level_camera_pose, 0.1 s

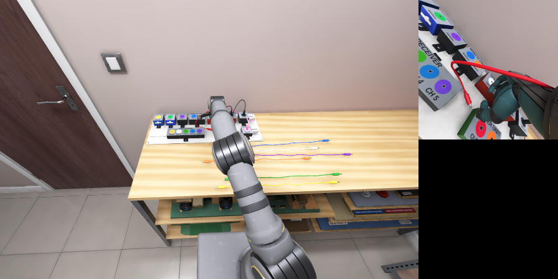R 17 578 664, 5 100 2, -11 -2 99, 12, tips 15 22 90, 14 57 91, 5 37 62. Base. Camera 645, 0 73 68, 100 0 0
R504644416505600502489498599012t500500500i500500500m500500500 B500500500

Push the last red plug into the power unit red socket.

R503647416497600508512493599007t500504499i501496499m500500498
